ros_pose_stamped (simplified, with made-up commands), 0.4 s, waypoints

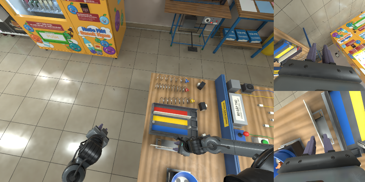R 136 -279 121, 17 21 -96, 63 -78 -6, 28. L 418 66 324, 51 -25 -82, 85 25 46, 24. Base. Camera 214 -30 1043, 39 -22 -90, -49 -87 0
right_pose: {position: {x: 0.1363, y: -0.2791, z: 0.1212}, orientation: {x: -0.935, y: -0.326, z: -0.114, w: 0.073}}
right_gripper: {position: 0.0279}
left_pose: {position: {x: 0.4180, y: 0.0664, z: 0.3244}, orientation: {x: 0.609, y: 0.734, z: 0.073, w: 0.290}}
left_gripper: {position: 0.0239}
base: {forward: 0.0000, left: 0.0000, turn_left: 0.000}

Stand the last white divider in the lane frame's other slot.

right_pose: {position: {x: 0.1320, y: -0.2722, z: 0.1047}, orientation: {x: -0.889, y: -0.430, z: -0.140, w: 0.069}}
left_pose: {position: {x: 0.4179, y: 0.0662, z: 0.3244}, orientation: {x: 0.609, y: 0.734, z: 0.073, w: 0.290}}
base: {forward: -0.0001, left: 0.0000, turn_left: 0.000}
